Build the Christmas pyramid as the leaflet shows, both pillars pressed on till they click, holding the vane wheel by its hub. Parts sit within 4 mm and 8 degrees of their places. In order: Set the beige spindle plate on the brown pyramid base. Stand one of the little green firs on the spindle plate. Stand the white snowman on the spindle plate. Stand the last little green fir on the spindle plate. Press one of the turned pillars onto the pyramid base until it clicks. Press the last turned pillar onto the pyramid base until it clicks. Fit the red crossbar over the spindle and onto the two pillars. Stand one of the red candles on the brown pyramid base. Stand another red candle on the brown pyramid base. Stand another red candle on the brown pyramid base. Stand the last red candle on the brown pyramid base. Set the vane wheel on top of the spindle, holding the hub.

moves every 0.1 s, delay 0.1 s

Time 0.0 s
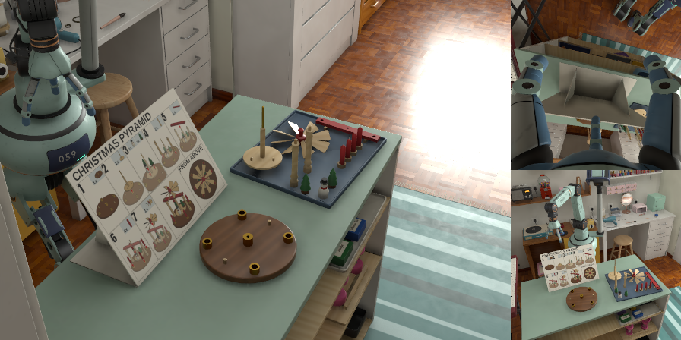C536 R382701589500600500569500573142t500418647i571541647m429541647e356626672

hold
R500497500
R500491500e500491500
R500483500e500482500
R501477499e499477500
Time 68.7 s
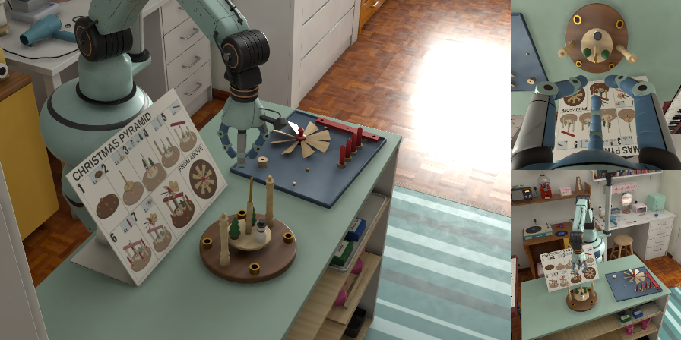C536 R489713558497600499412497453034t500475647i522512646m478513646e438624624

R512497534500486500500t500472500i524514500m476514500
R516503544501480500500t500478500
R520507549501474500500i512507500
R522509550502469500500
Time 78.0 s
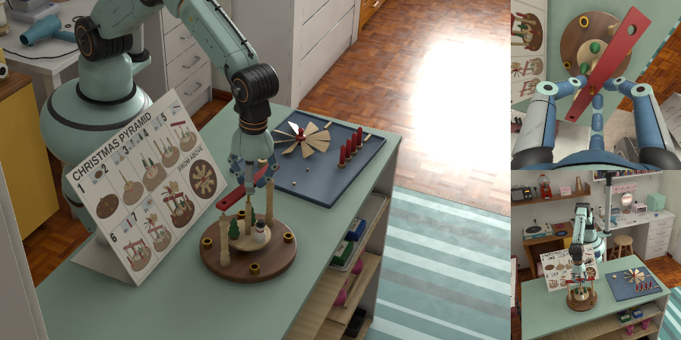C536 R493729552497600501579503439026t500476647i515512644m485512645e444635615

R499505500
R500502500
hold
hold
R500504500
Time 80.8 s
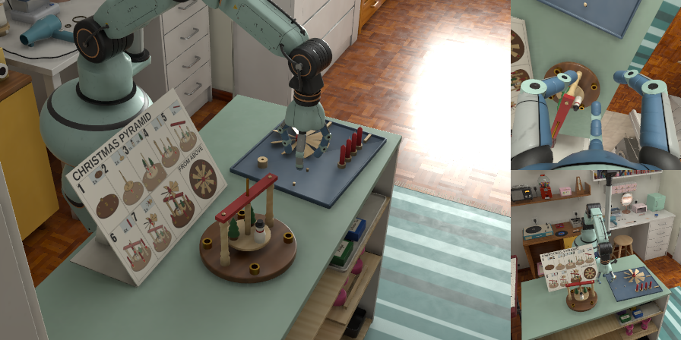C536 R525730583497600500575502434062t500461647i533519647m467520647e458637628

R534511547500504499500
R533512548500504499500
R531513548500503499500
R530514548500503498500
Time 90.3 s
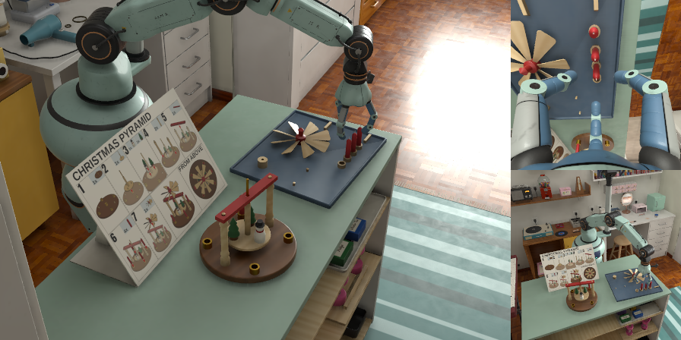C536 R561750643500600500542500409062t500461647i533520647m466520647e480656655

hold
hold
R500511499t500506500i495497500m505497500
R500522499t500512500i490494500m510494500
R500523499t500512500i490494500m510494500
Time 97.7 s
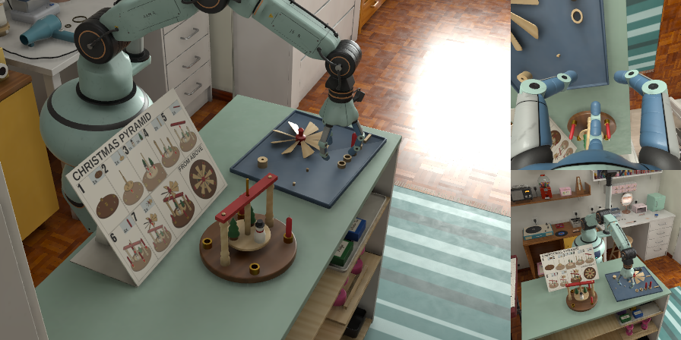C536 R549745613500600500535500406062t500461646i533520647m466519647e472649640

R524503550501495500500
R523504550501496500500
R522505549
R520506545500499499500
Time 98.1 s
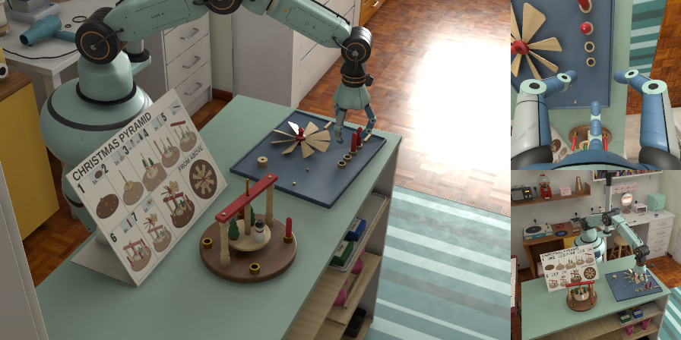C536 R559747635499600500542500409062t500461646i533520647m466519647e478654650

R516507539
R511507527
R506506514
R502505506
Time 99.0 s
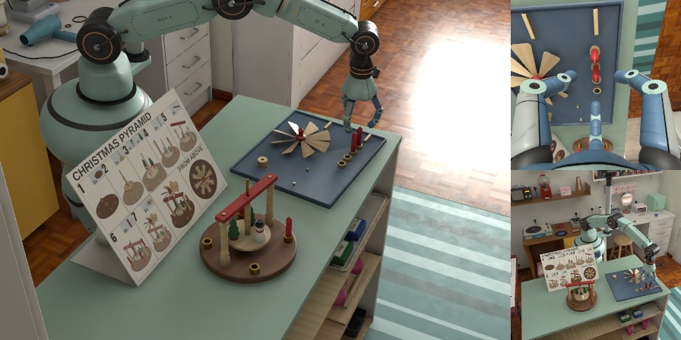C536 R566751651500600500542500409062t500461646i534520647m466519647e483661659

R500522498500499501500
R500524499t500512500i489493500m511494500
R500518499t500513499i489493499m512494499
R499512500t500513500i489493500m511494500
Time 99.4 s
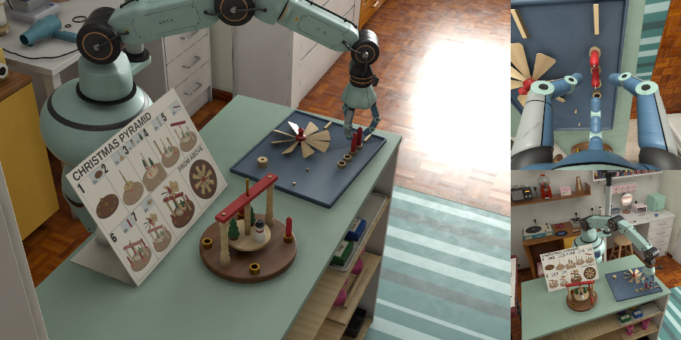C536 R566758650499600500543500410040t500471647i524514647m476514647e484665659

R500506500t500512500i489493500m511494500
Rt500501499i497498499m503498499
R500501500t500506497i492495496m508495496
Rt500502500i497498499m503498499
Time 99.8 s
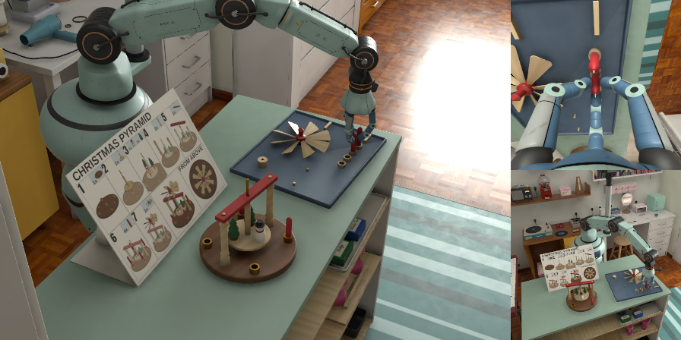C536 R566761650499600500543500410015t500485647i513507647m487508647e485667659

Rt500507498i492496497m507496497
Rt500509497i489494495m511494495
Rt500511495i487492493m513492493
R500499500
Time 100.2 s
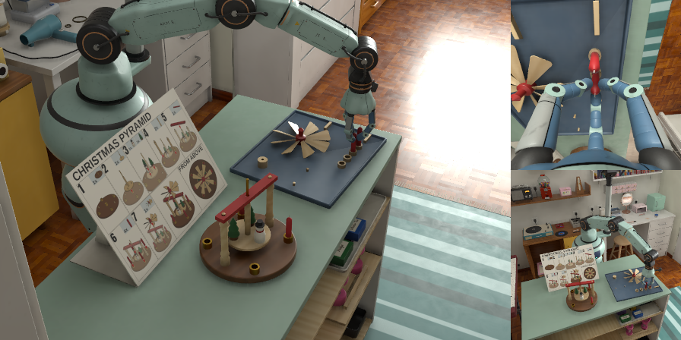C536 R565761650500600500543500410009t500486646i510506646m489506646e485667659

R500491500m512493493
R498483498
R490478490
R481477481
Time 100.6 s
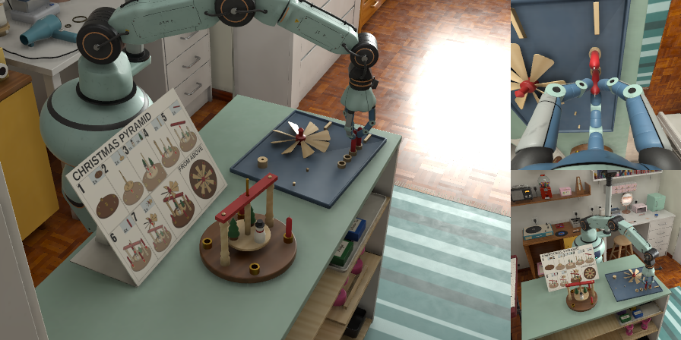C536 R565757650500600500543500410009t500487646i510506646m490506646e483661658

R471476471
R464476465501500500500
R461478462
R460480461
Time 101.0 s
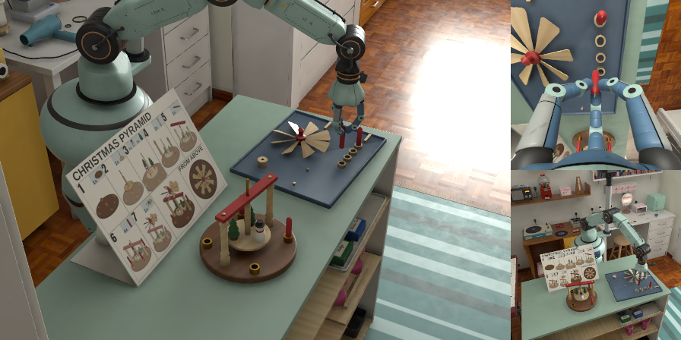C536 R554747639500600500543500410008t500487646i510506646m490506646e476648653

R461482460500499501500
R460484459
R460486459500497501500
R460487459500495501500
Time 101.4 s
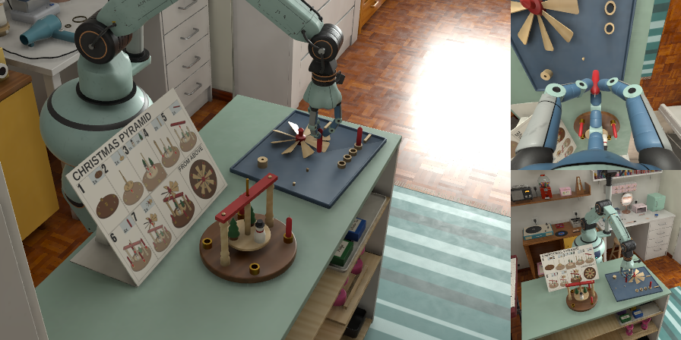C536 R536740621501600501544500410008t500487646i510506646m490506646e464634645

R459488459500494501500
R460489458500494501500
R461491458499493501500
R460493457499492501500
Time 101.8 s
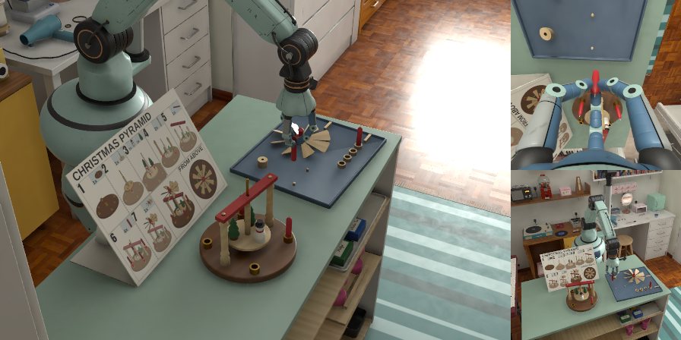C536 R516734601500600501552501415008t500487646i510506646m490506646e450625637

R459495458500492501500
R459496457500492501500
R460499457500492501500
R460502457500492501500
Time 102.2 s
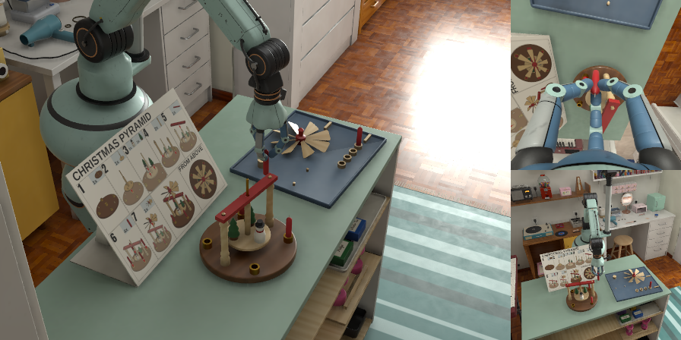C536 R500732585500600501561501421008t500487646i510506646m490506646e444623632

R460505457500493501500
R461508457500493501500
R462514459499494500500
R464521461499495500500
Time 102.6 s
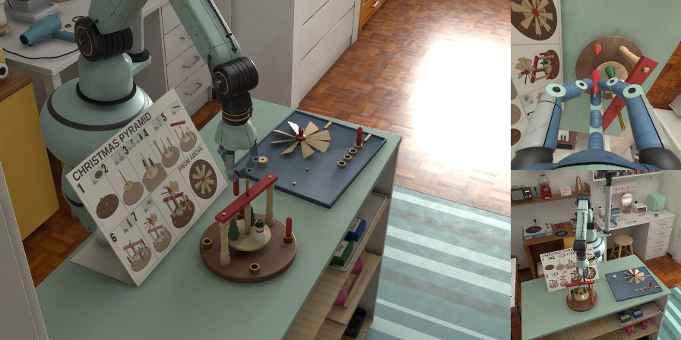C536 R480734563499600502571502429008t500487646i510506646m490506646e437625621

R469529467500496501500
R476533473500497501500
R487528485
R495519494
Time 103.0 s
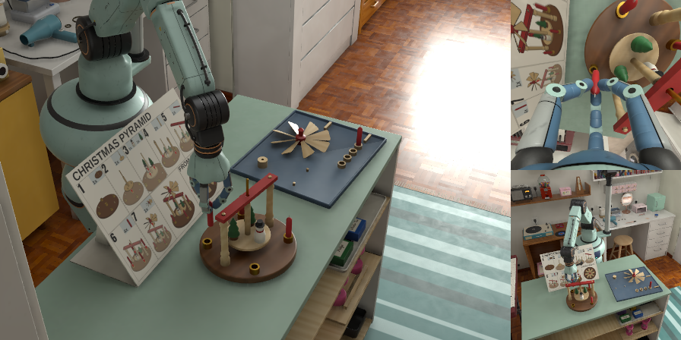C536 R469745551499600502574502433008t500487646i510506646m490506646e435632612

R499510499499500500500
R500506500
R500503500
hold
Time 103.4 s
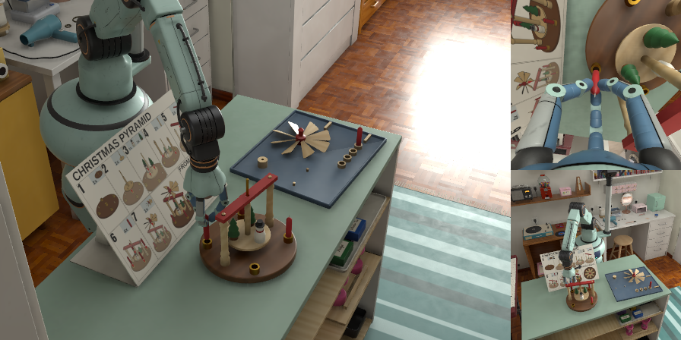C536 R467751550499600501574502433008t500487646i510506646m490506646e436635609

hold
R500503501
R501506502499500500500
R501508502
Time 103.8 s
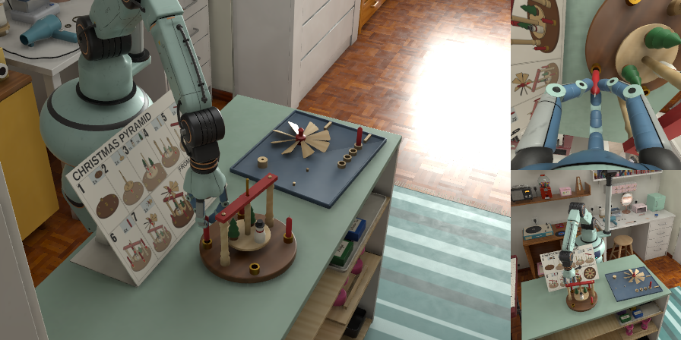C536 R467753550499600501574502433008t500487646i510506646m490506646e436635609

R500509501
R499510500
R500509500
R500506500
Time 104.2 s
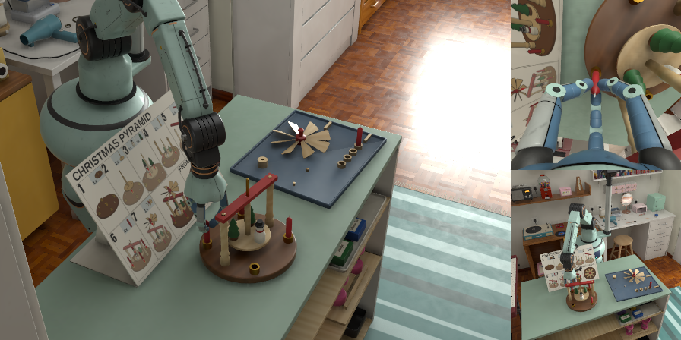C536 R467756550498600501574501433008t500487646i510506646m490506646e437636608

R500503500
hold
R500501500
hold
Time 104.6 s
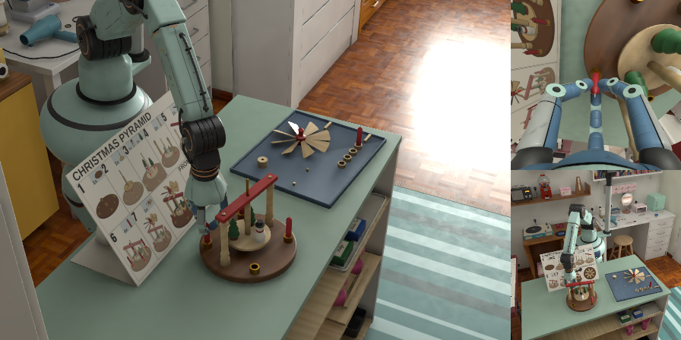C536 R467758550499600500574501433008t500487646i510506646m490506646e437637608

R500500500
Rt500508496i492494495m509495495
Rt500503499i497498499m503498499
R500499500t500499500i501501500m499501500
Rt500497500i503502500m497502500
R500498500t500495500i504502500m496502500
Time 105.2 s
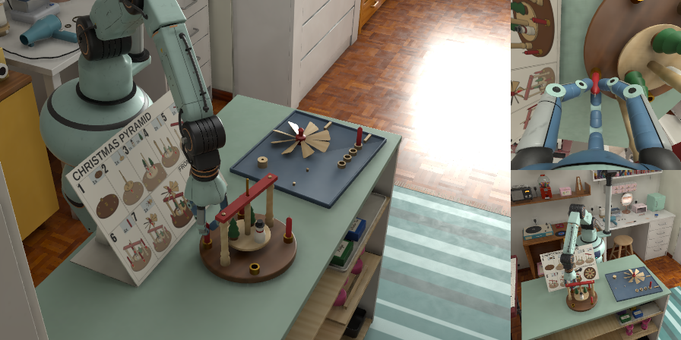C536 R468757550499600500574501433010t500486646i511506646m489507646e437637608

R500489500t500482500i516509500m484509500
R500480501t500477500i522512500m479512500
R501475505i519511500m482510500
R504475512i511506500
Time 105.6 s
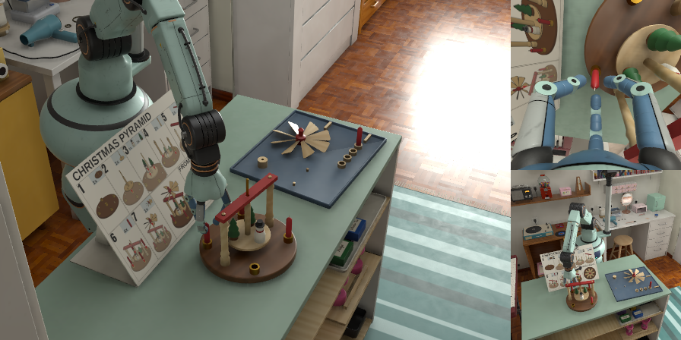C536 R468753550499600500574501433039t500470647i523513646m477514646e436635610

R512478525
R520484537
R526487545501502500500
R529490546501504500500
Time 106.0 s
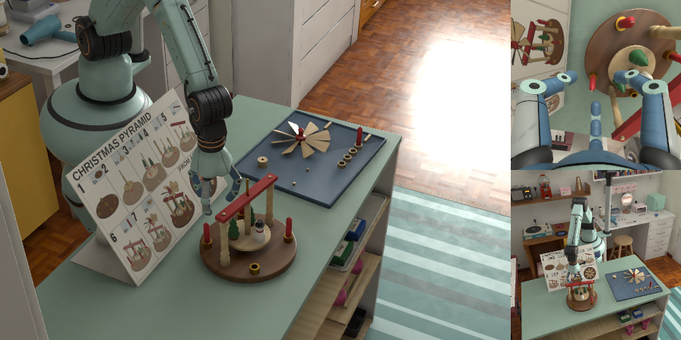C536 R473744560499600500574501433061t500461646i533519646m467519646e436627618

R532493546500506500500
R534496545500507500500
R536497544501509500500
R537498543501510500500
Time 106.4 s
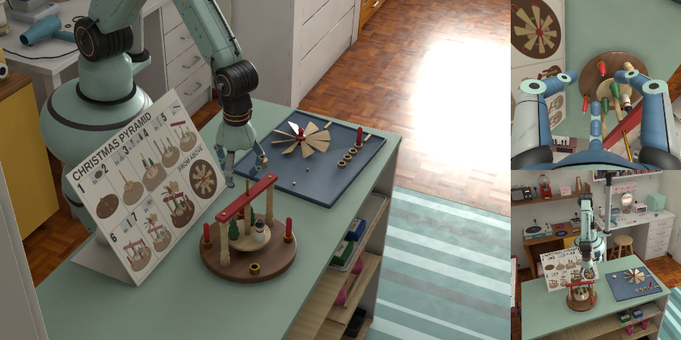C536 R486740580499600500569501427062t500461646i533519646m466519646e441622629

R537499542500510499500
R537500541500511499500
R539501541500512499500
R539502540500512499500
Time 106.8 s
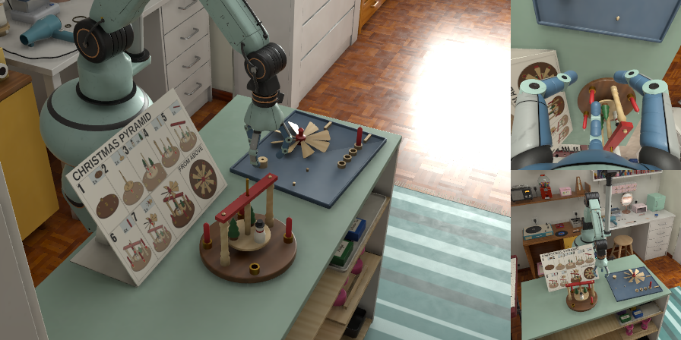C536 R503740599499600500556501417062t500461646i533519646m466519646e447622637

R540502540501512499500
R540502539501512499500
R541503538500512499500
R541504538500512500500
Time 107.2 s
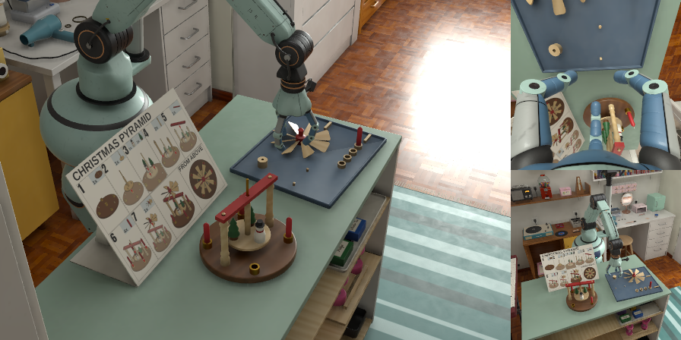C536 R521741617499600500539500408062t500461646i533519646m466519646e456627644

R542505537500511499500
R542506537500511499500
R542506536500510499500
R543507536500509499500
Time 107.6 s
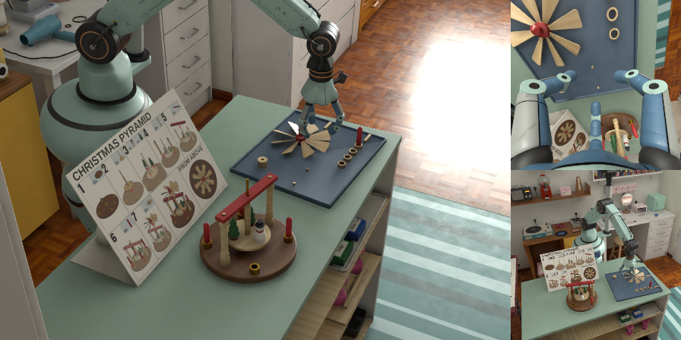C536 R539743633499600499523500403062t500461646i533519646m466519646e467635651

R543508535500508499500
R543509535500506499500
R540510532501504499500
R535510527
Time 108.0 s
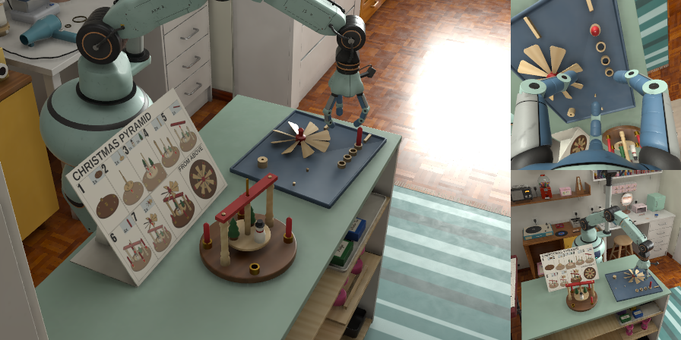C536 R558746649499600499511499401062t500461646i533519646m466519646e478650658

R525509518
R515507511500500499500
R507505505
R503503502
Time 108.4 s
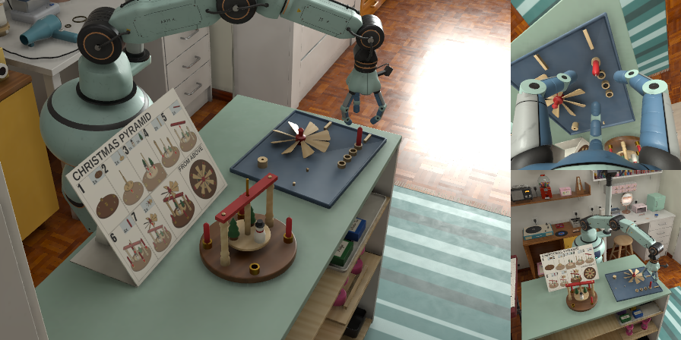C536 R569750658500600500509500400062t500461646i533519646m466519646e485666663

R502502500
R501501500
hold
hold
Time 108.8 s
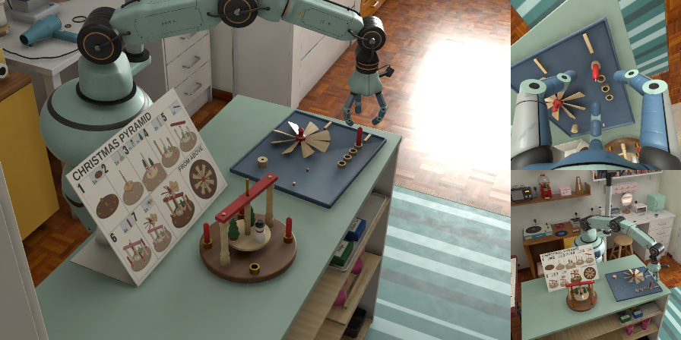C536 R570751658500600500509500400062t500461646i533519646m466519646e486668663

R500511500t500511500i490494500m510495500
R500522500
R500523500t500511500i490494500m510494500
R500518500t500511500i490494500m510494500
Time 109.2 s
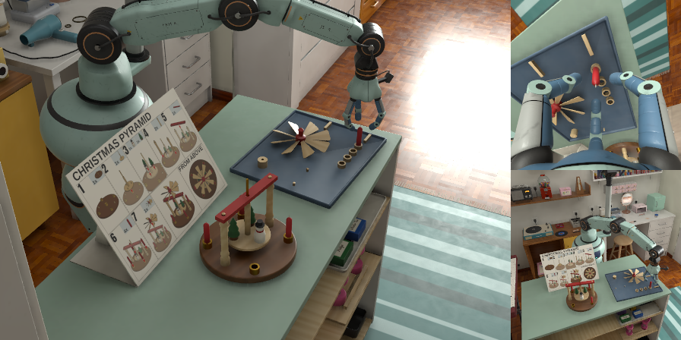C536 R570757658500600500509500400044t500470646i526515646m474515646e486670663

R500512500t500511500i490494500m510494500
R500506500t500511500i490494500m510494500
R500502500t500511500i490495500m510494500
Rt500503499i495498498m504498498
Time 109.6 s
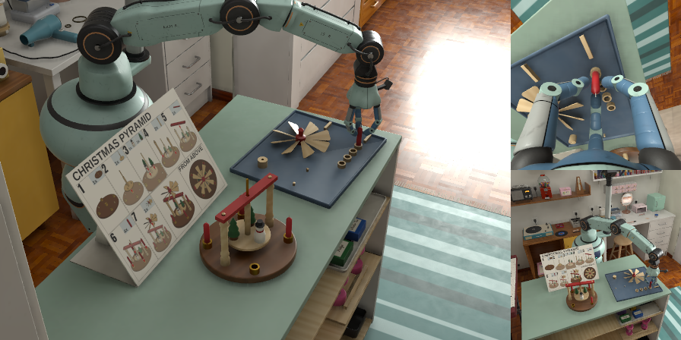C536 R570761658500600500509500400019t500482646i515509647m484509647e487673663

Rt500503500i496498500m503498500
Rt500503499i496497498m504498498
Rt500507497i491495496m509495496
Rt500510495i486492492m514492492
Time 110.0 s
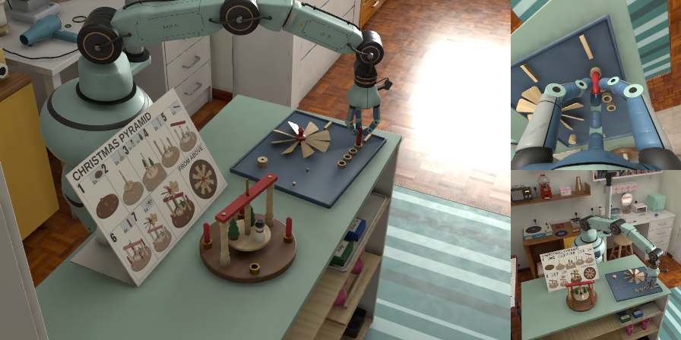C536 R570761658500600500509500400010t500487646i511506646m488507646e487673663

R500499500
R500491500
R499482498m512493493
R497475488
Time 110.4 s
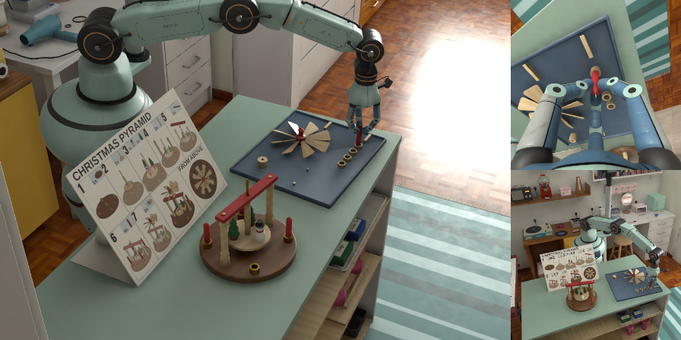C536 R570758658500600500509500400009t500488646i511506646m489506646e487672663

R494473475
R491475461
R487480452
R485484447
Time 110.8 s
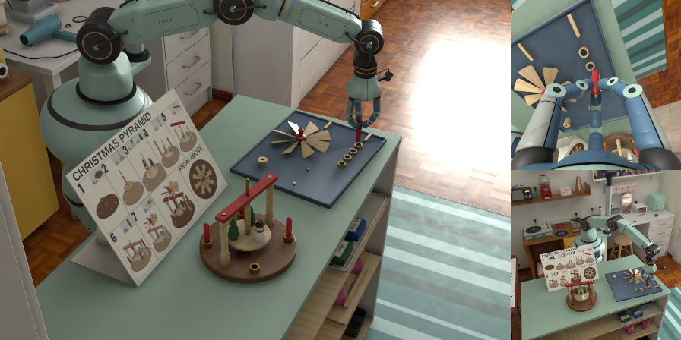C536 R566747642500600500509500400009t500488646i511506646m489506646e483662655

R484487446500501500500
R483489446
R481490446
R480492446
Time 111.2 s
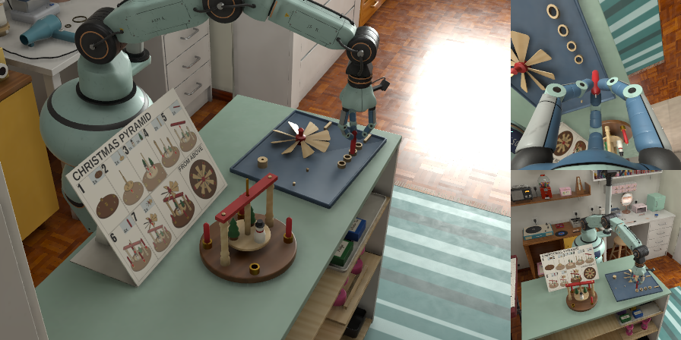C536 R560742622501600500508500400009t500488646i510506646m489506646e479658646

R479493446
R479494447500501500500
R478494447
R476495448
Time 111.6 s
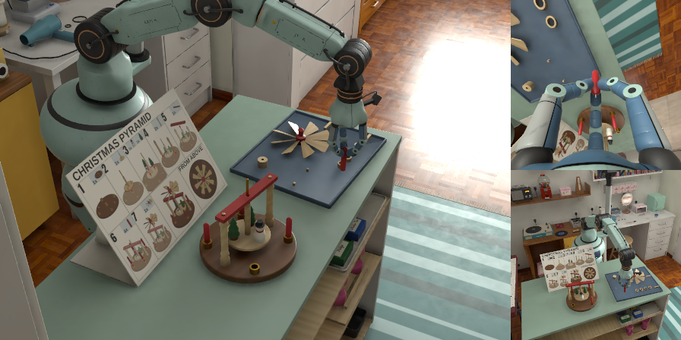C536 R550739598501600501508501400009t500488646i510506646m489506646e474655635

R474496448499501500500
R473496449
R472497449
R471498451
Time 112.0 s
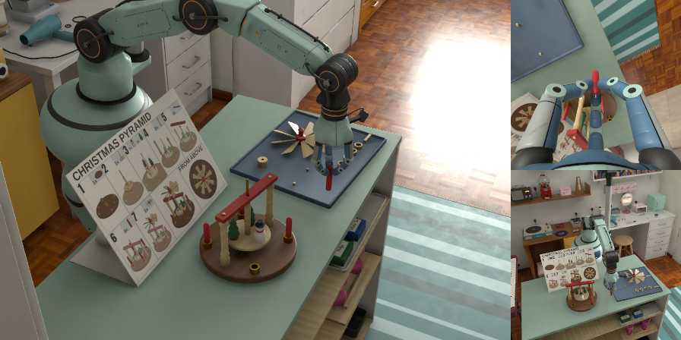C536 R539737575501600500507500400009t500488646i510506646m489506646e468656624

R469499451
R468500454500501500500
R466501455
R464502456
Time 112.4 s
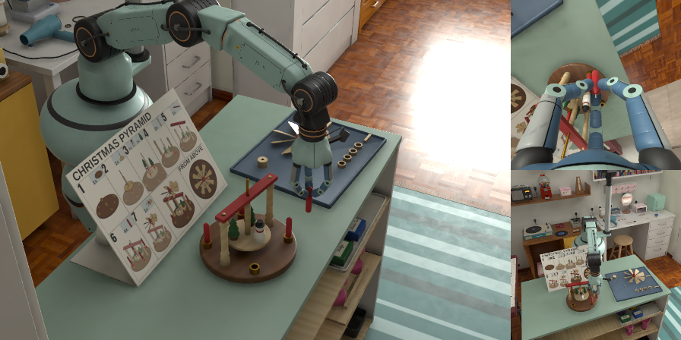C536 R525737554501600500506500400009t500488646i510506646m489506646e462658614

R461504458
R458508460
R459512465499501500500
R462520472
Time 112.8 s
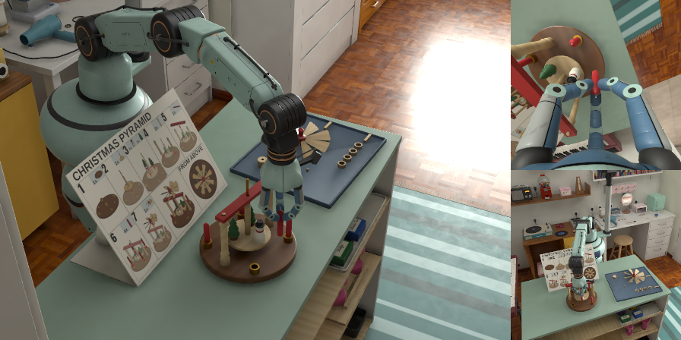C536 R507740536501600500506500400009t500488646i510506646m489506646e454661604

R468525480i487494493
R480522490
R492516497
R498510500
